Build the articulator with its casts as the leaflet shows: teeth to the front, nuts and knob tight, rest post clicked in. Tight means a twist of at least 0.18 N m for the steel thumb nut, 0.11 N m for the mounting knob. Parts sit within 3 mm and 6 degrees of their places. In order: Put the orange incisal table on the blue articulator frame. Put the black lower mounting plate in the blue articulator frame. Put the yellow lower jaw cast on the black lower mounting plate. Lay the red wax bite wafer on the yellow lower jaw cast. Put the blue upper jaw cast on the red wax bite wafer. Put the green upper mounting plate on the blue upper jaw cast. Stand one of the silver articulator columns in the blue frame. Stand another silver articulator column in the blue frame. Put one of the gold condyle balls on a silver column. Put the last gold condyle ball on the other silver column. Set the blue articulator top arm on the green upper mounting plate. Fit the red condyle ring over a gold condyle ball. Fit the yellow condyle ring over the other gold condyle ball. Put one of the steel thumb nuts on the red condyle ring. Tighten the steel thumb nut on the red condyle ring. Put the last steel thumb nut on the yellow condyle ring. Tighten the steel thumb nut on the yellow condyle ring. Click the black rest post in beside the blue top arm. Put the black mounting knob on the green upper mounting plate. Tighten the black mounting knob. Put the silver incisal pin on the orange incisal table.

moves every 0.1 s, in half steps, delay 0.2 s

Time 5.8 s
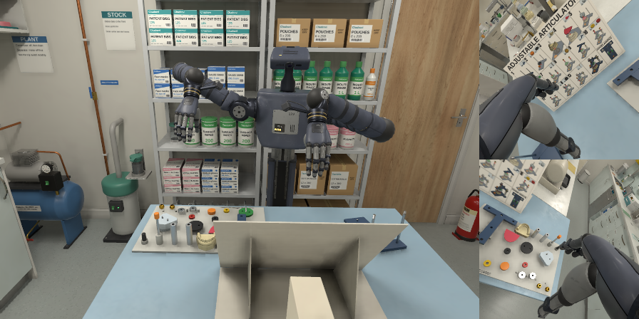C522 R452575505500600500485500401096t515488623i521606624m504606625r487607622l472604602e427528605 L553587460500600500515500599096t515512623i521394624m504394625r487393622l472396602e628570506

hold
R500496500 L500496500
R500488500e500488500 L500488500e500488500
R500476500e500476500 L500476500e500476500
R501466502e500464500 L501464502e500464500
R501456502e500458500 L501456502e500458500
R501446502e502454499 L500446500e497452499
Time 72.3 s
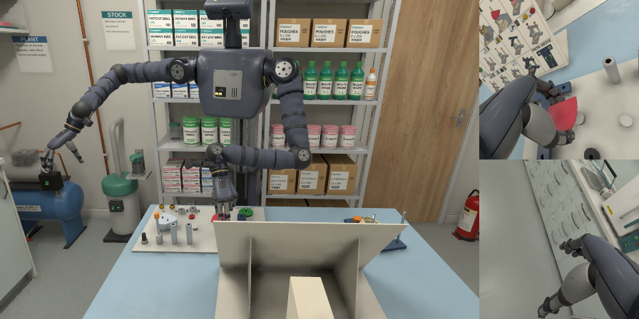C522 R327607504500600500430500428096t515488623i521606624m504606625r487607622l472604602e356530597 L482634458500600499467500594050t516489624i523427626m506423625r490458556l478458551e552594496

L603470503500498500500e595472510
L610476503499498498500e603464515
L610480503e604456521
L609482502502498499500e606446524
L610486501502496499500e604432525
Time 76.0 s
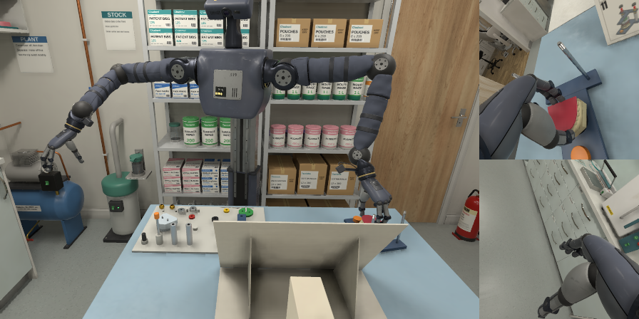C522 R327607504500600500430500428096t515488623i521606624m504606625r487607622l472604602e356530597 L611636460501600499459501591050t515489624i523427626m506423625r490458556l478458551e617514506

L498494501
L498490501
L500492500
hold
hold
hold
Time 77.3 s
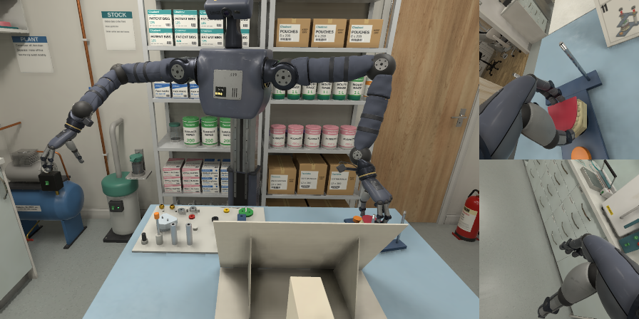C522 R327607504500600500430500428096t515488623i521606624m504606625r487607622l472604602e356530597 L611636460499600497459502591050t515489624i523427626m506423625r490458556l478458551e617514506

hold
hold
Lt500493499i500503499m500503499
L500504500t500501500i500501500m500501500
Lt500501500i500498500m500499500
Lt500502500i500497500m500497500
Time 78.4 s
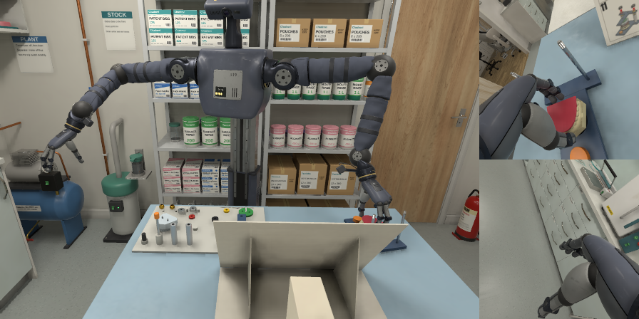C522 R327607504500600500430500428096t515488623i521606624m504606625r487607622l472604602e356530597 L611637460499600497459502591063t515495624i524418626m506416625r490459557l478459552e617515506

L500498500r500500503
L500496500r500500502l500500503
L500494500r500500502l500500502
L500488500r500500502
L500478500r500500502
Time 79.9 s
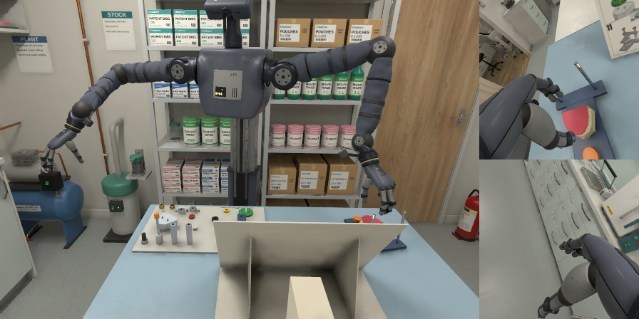C522 R327607504500600500430500428096t515488623i521606624m504606625r487607622l472604602e356530597 L611623460499600497459502591063t515492624i524415625m506415625r490460566l479461560e614501506

L500446500e488450514
L500438500e491446531
L499446503e493456535
L501462502
L503480501
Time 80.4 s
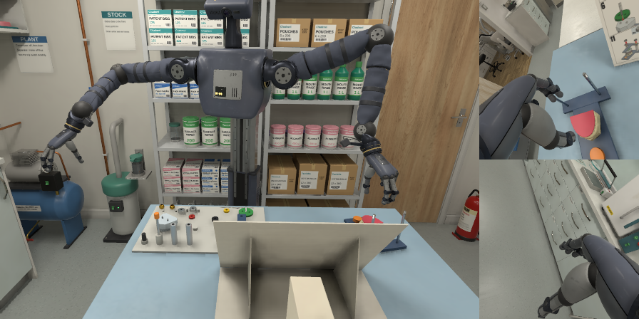C522 R327607504500600500430500428096t515488623i521606624m504606625r487607622l472604602e356530597 L611612459500600497459503591063t515492624i524415625m506415625r490460566l479461560e612492509

hold
hold
hold
hold
L495500496498500501500
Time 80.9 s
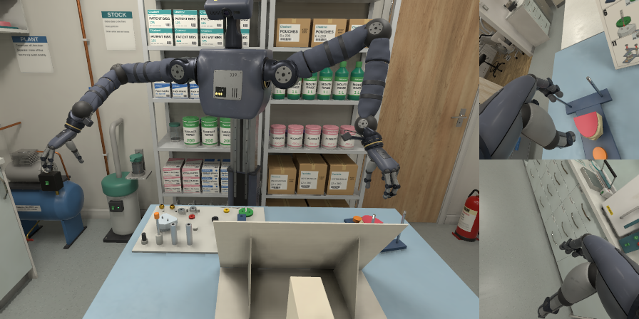C522 R327607504500600500430500428096t515488623i521606624m504606625r487607622l472604602e356530597 L611608460500600497459502591063t515492624i524415625m506415625r490460566l479461560e611487512

L486504488497500502500
L473506474492498502500e512524504
L457508460486498504500e521538508
L443506448484498505500e525552506
L429502440483498506500e524564502
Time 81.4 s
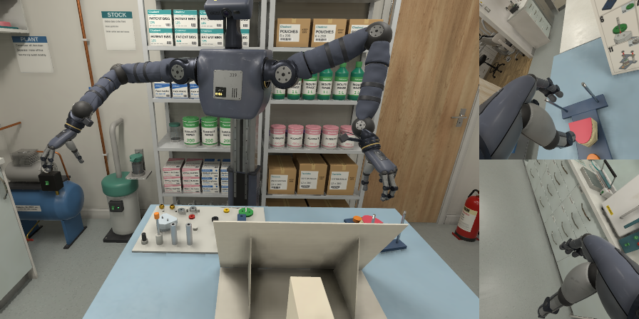C522 R327607504500600500430500428096t515488623i521606624m504606625r487607622l472604602e356530597 L608609457498600494459505591063t515492624i524415625m506415625r490460566l479461560e613490512

L414498435484496508500e521576496
L399492430484494508500e519584489
L386482431486496508500e511592479
L372472435491498508500e503600470
L361460444498502508500
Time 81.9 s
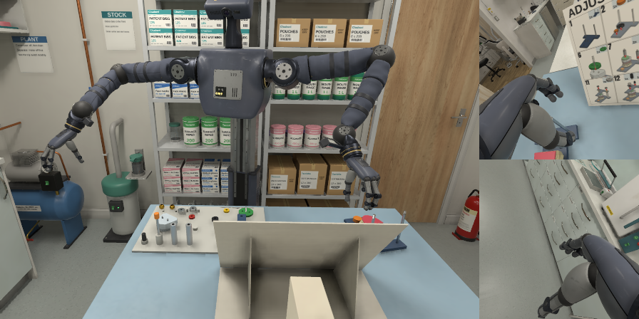C522 R327607504500600500430500428096t515488623i521606624m504606625r487607622l472604602e356530597 L588609441493598479455515588063t515492624i524415625m506415625r490460566l479461560e618508512

L354446456502508508500
L349434470509514506500e464592437
L345424487512522504500e453576426
L345412503513532502500e442562420
L355406520512538497500
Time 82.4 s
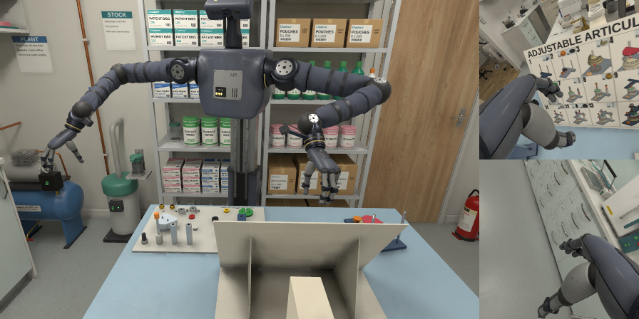C522 R327607504500600500430500428096t515488623i521606624m504606625r487607622l472604602e356530596 L550597428485597480458512590063t515492624i524415625m506415625r490460566l479461560e614534500

L370402537513544494500
L386402548511548491500
L405406555507548489500e422510430
L423414558503548486500e426506440
L441424557501546486500e434494449
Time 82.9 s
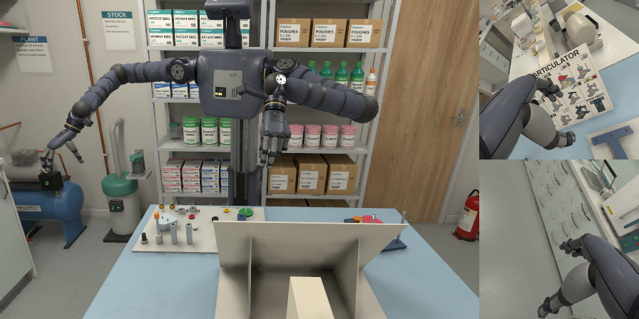C522 R327607504500600500430500428096t515488623i521606624m504606625r487607622l472604602e356530597 L511569436486599498497502600063t515492624i524415625m506414625r490460566l479461560e596545479

L457436552499540487500e442486458
L470450544500532488500e450488467
L482464532499524491500
L491478520499516494500
L496490509
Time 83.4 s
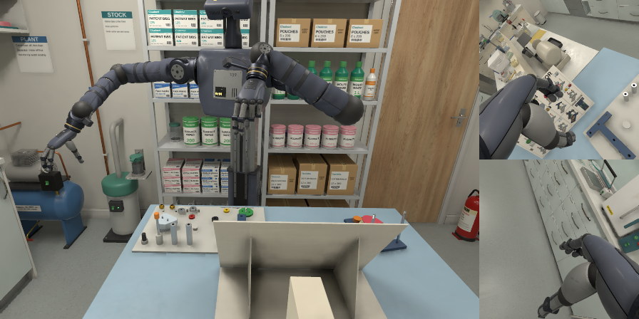C522 R327607504500600500430500428096t515488623i521606624m504606625r487607622l472604602e356530597 L499552450498600501533500594063t515492624i524415625m506414625r490460566l479461560e579543466

hold
L500500500500500500500
hold
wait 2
L489496502500502500500t500505500i500495500m500495500e494490494
L476496503501504502500t500511500i500489500m500489500e489478490
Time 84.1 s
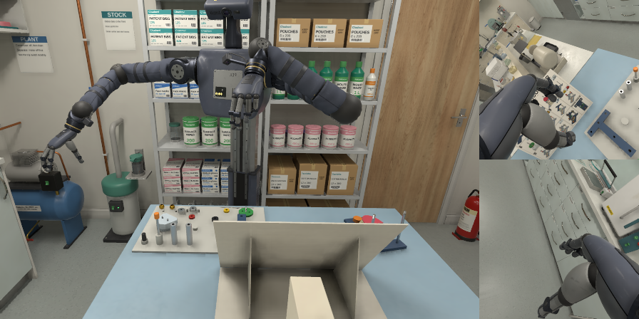C522 R327607504500600500430500428096t515488623i521606624m504606625r487607622l472604602e356530597 L498550452500600500537500593063t515492624i524415625m506414625r490460566l479461560e577542464

L458512507502508503500e488476488
L443532511503510505500e479494489
L433552513501512506500e466520490
L426564512502514508500
L426572512504514507500
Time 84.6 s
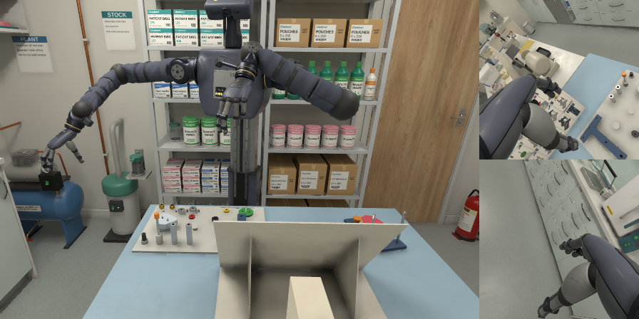C522 R327607504500600500430500428096t515488623i521606624m504606625r487607622l472604602e356530597 L490553454498600501542500591084t515503624i524404626m506404625r490460566l479461560e573539462

L427574511504512507500
L428578513501512506500
L430578512501512506500
L433580513502512508500
L433580513504512507500
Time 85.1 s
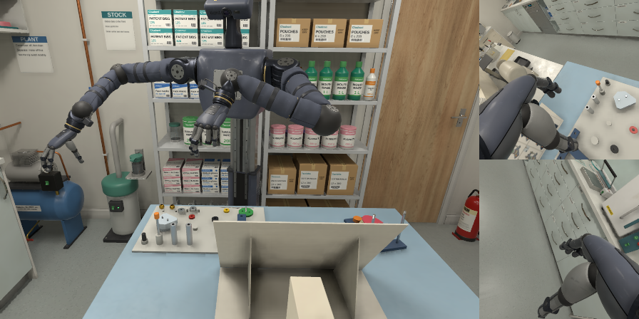C522 R327607504500600500430500428096t515488623i521606624m504606625r487607622l472604602e356530597 L470572457493600505553499585084t515503624i524404625m506404625r490460566l479461560e562550461

L435582512503512505500
L435582509501512506500
L438586510501510506500
L441586510503510505500
L442588509503510505500
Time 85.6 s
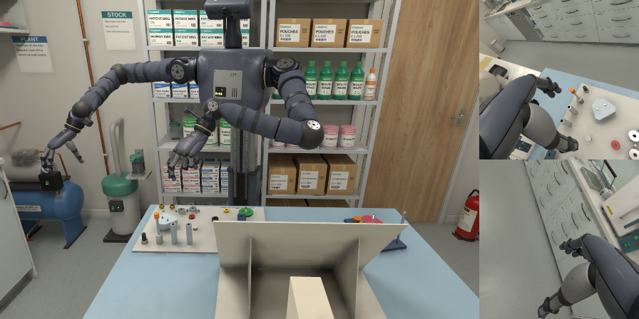C522 R327607504500600500430500428096t515488623i521606624m504606625r487607622l472604602e356530597 L452593461489599509562500578084t515503624i524404625m506404625r490460566l479461560e551563465

L446590507503510505500
L450594507503508505500
L455592506502508503500
L466586506502506503500
L476574503500504504500e481522519
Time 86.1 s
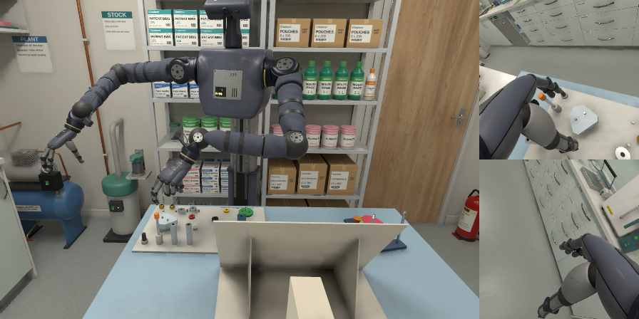C522 R327607504500600500430500428096t515488623i521606624m504606625r487607622l472604602e356530597 L435619464487598514570499572084t515503624i524404625m506404625r490460566l479461560e541574471

L488556500
L497536499
L500518500
hold
hold
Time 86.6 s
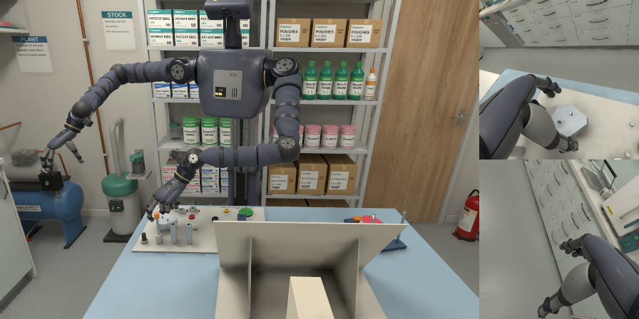C522 R327607504500600500430500428096t515488623i521606624m504606625r487607622l472604602e356530597 L431634464485598515572500570084t515503624i524404625m506404625r490460566l479461560e536579476

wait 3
L501500497
hold
L502498499
hold
hold
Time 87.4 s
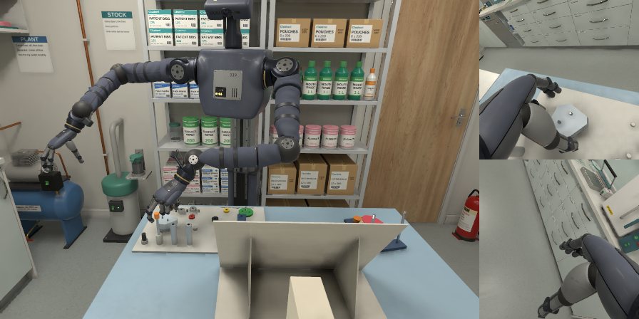C522 R327607504500600500430500428096t515488623i521606624m504606625r487607622l472604602e356530597 L431635464485598515571500570084t515503624i524404625m506404625r490460566l479461560e536580476

L500512500t500495500i500504500m500504500
L501524502i500505500m500505500
L502530503t500495500m500505500
L501528502t500495500i500505500m500505500
L501524502502500499500t500495500i500505500m500505500
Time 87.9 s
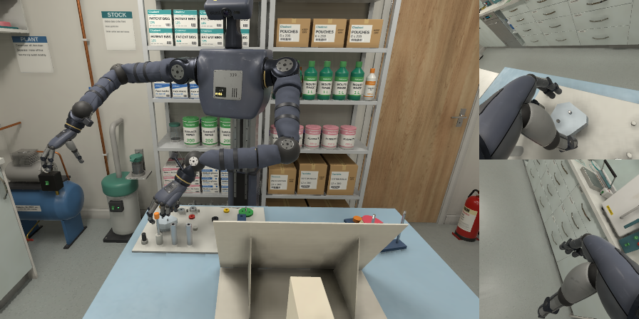C522 R327607504500600500430500428096t515488623i521606624m504606625r487607622l472604602e356530597 L431637464485598515571500570079t515500624i524406625m506406625r490460566l479461560e536581477

L500516500t500495500i500505500m500505500
L500508500t500495500i500505500m500505500
L500504500t500495500i500505500m500505500
Lt500496500i500505500m501500500
Lt500501500i500505500m500499500
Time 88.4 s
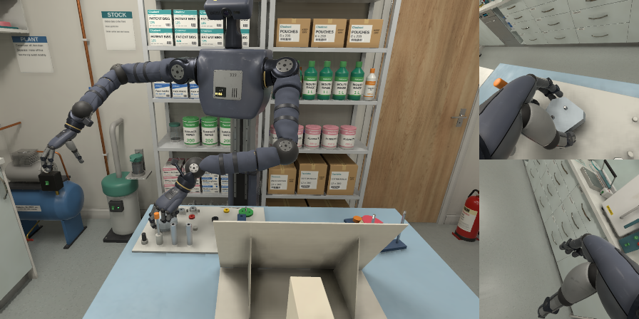C522 R327607504500600500430500428096t515488623i521606624m504606625r487607622l472604602e356530597 L431643464486598516572499570063t515492624i524415625m506414625r490460566l479461560e535582479

Li500505500
Lt499499500i500501500m500501500
Lt500487499i500504499m500506499r500500499l500500499
Lt501476497i499509499m500511498r500500497l500500497
Lt502470495i499514498m500514497
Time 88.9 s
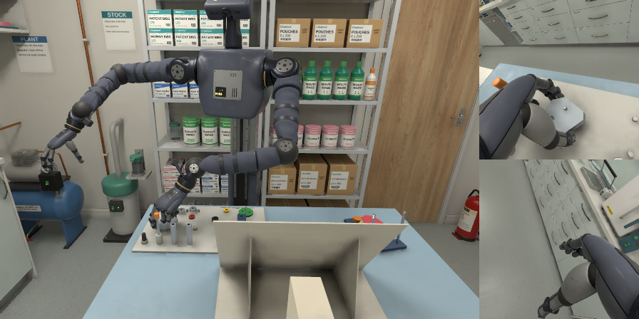C522 R327607504500600500430500428096t515488623i521606624m504606625r487607622l472604602e356530597 L431643464486598516572499570059t515492624i524420626m506415625r490460566l479461560e535582479

Lr500500497l501500497
L500496500t502470495i499516498m500516497r500500497
L500492500r500500497l500500498
L500482500t502470494r500500497l500500498
L501474502
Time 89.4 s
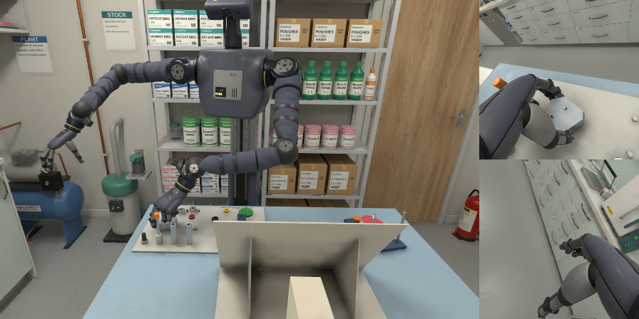C522 R327607504500600500430500428096t515488623i521606624m504606625r487607622l472604602e356530597 L431643465486598516572499570055t515489624i524421625m507416625r490460561l479460556e535582479

L500470500r500499497l500499498
L500470500
L500476500
L502482499t503470494r500499499l500499498
hold
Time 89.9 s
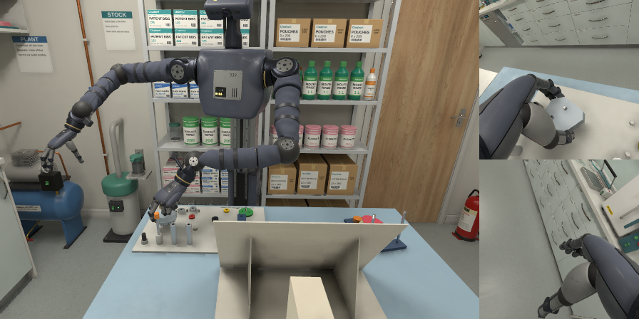C522 R327607504500600500430500428096t515488623i521606624m504606625r487607622l472604602e356530597 L431636465486598515572499570055t515489624i524422626m507416625r490459558l479459553e536581477

L500496500
Lr499499499
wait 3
L505482497500502500500e506488487
L515466493500506500500e518478480
L536454483500514500500e539466472
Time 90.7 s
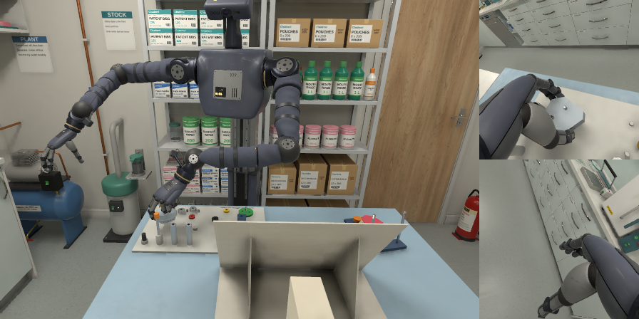C522 R327607504500600500430500428096t515488623i521606624m504606625r487607622l472604602e356530597 L431634465486598515572499570055t516489624i524421626m507416625r490458556l478459551e536580477

L558454472500522500500e559456466
L577456465500530500500
L589462462500536500500
L597468462500538500500
L598472464502538499500
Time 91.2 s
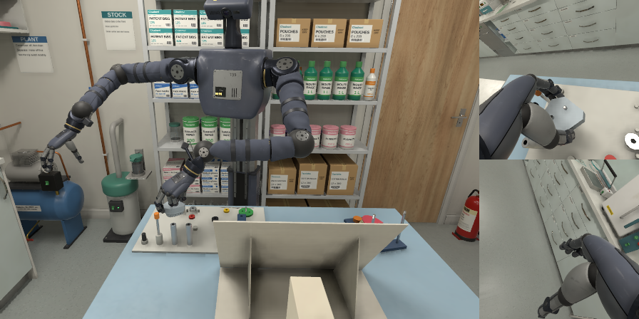C522 R327607504500600500430500428096t515488623i521606624m504606625r487607622l472604602e356530597 L442624459488598517581500558055t516489624i524421626m507416625r490458556l478459551e548571469

L597478467502540499500
L598482469500540500500
L600484472500538500500
L600486476502538499500
L602488480502540499500
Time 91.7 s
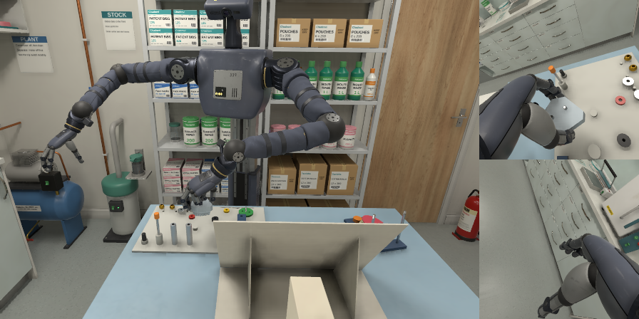C522 R327607504500600500430500428096t515488623i521606624m504606625r487607622l472604602e356530597 L468617450495598520596499526055t516489624i524421626m507416625r490458556l478459551e569557467

L602490483502540499500
L601492485502538499500
L603494489502538499500e534482514
L605496492502540499500e532480514
L605496492502540499500e529482513
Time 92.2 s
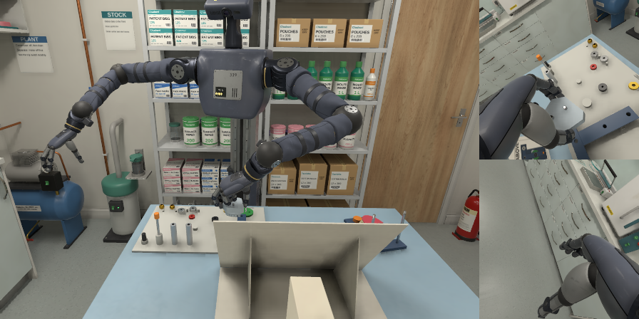C522 R327607504500600500430500428096t515488623i521606624m504606625r487607622l472604602e356530597 L494614445503598520600499492055t516489624i524421626m507416625r490458556l478459551e582552471

L606498497502538499500e527486514
L606498501502538499500e529484517
L606498506502538499500
L607500507501538497500
L608502509501540497500
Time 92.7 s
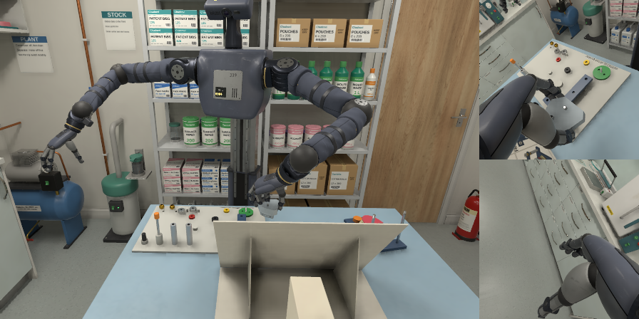C522 R327607504500600500430500428096t515488623i521606624m504606625r487607622l472604602e356530597 L520613443508598519592500461055t516489624i524421626m507416625r490458556l478459551e591548475

L611504512501540497500
L610506515501538497500
L612506519501538497500
L611506521501538497500
L611508524502538499500
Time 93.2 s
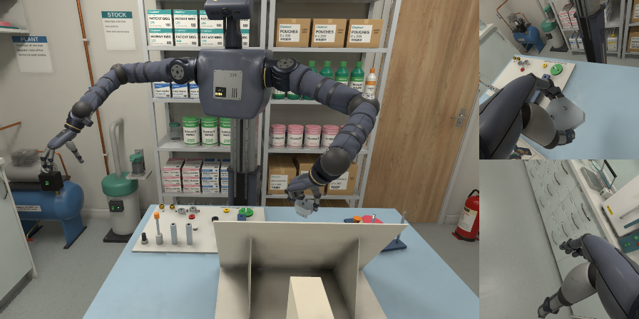C522 R327607504500600500430500428096t515488623i521606624m504606625r487607622l472604602e356530597 L551614445515598514570499429055t516489624i524421626m507416625r490458556l478459551e598544481

L610510527500538500500e529476529
L609510530499538498500e529474529
L608512531499536498500
L605516534502536499500
L602520534502534499500
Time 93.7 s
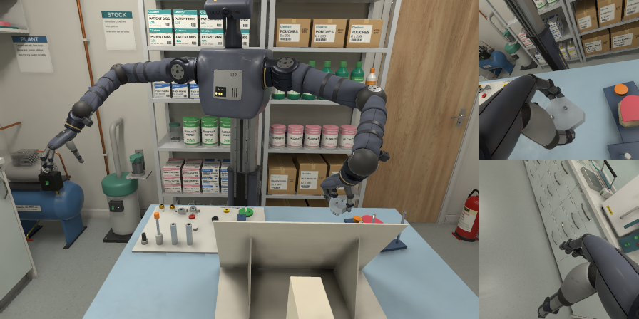C522 R327607504500600500430500428096t515488623i521606624m504606625r487607622l472604602e356530597 L581616451520598508541499409055t516489624i524421626m507416625r490458556l478459551e606539488

L595524533499532498500
L578530528499526498500
L557532521500520500500
L533528512
L513522506499504498500
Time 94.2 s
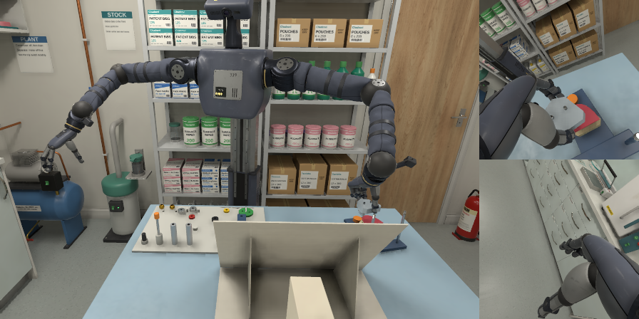C522 R327607504500600500430500428096t515488623i521606624m504606625r487607622l472604602e356530596 L605621459521598502515499401055t516489624i524421626m507416625r490458556l478459551e612535496

L501514502
L498508501
hold
hold
hold
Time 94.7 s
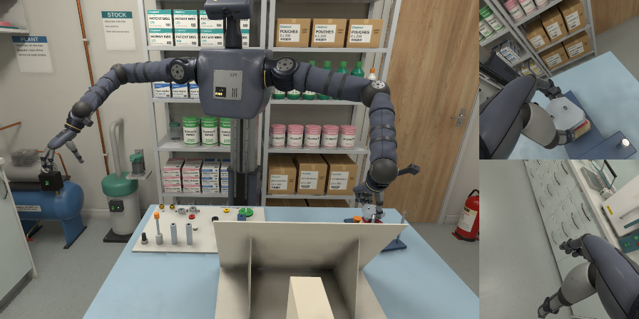C522 R327607504500600500430500428096t515488623i521606624m504606625r487607622l472604602e356530597 L611628461522598500508498400055t516489624i524421626m507416625r490458556l478459551e612536496

hold
hold
L498498501
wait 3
L500500500502500499500
L500504500
L500506500
L500506500
L500504500
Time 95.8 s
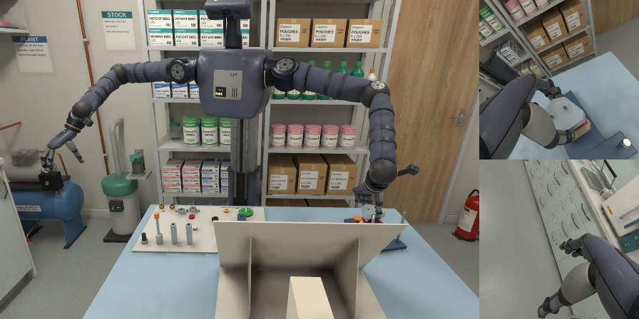C522 R327607504500600500430500428096t515488623i521606624m504606625r487607622l472604602e356530597 L611628461522598501508499400055t516489624i524421626m507416625r490458556l478459551e612536496

L500504500
hold
hold
L500504500t502477496i498512498m499511498r500499500
Lt500492500i499504500m500504500r500499500
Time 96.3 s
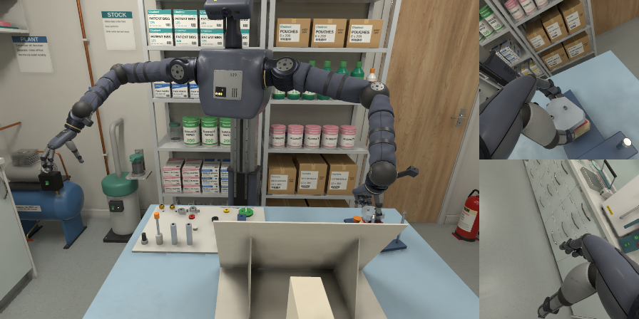C522 R327607504500600500430500428096t515488623i521606624m504606625r487607622l472604602e356530597 L611629461522597501508499400055t516489624i524421626m507416625r490458556l478459551e612537496

L500504500t500501500i500499500m500499500r500501500
Lt500502500i500498500m500498500r500501500
L502502499501500502500t500502500i500497500m500497500
L500498500t500503500i500496500m500496500
L500492500t499510500i500487500m500489500r500500503l500500503
L498486501t499510500i500487500r500501504l500501503
L493476497500498500500m500496500r500501507l501502505
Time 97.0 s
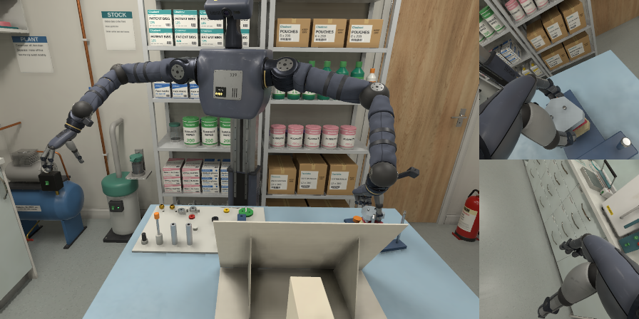C522 R327607504500600500430500428096t515488623i521606624m504606625r487607622l472604602e356530597 L611630461522598501508500400062t516493624i524418626m507413625r490458556l478459551e611537496

L487468494500492500500t500502500l500501503
L471464487501484502500r500501504
L455466483499474503500t500499500r500500502l500500502
L443472479499468505500r500500502
L435478481500464504500
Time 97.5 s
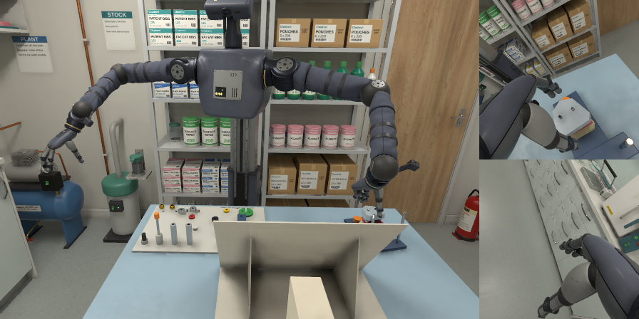C522 R327607504500600500430500428096t515488623i521606624m504606625r487607622l472604602e356530597 L608623460521598503514500401082t515502625i524405626m507405625r490460564l478460556e612535496

L430482484500462504500l501500502
L429488487499462505500
L429492491498462504500
L428494497498462504500
L427496502497464507500l500501500
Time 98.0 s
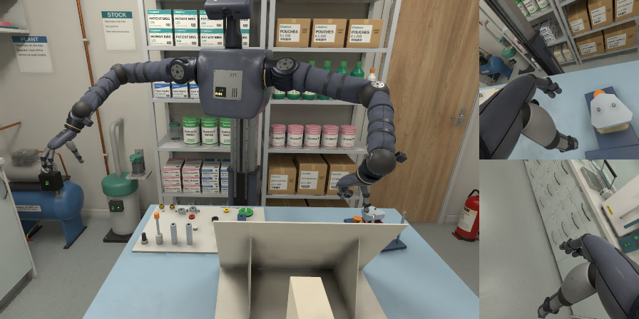C522 R327607504500600500430500428096t515488623i521606624m504606625r487607622l472604602e356530597 L592618456516598508542500409081t515501625i524405626m507405625r490460566l479460559e610536494

L426498505497464507500e504488502
L425502511496462505500e506488506
L422502515496462505500
L421504520496462505500
L420506523496462505500
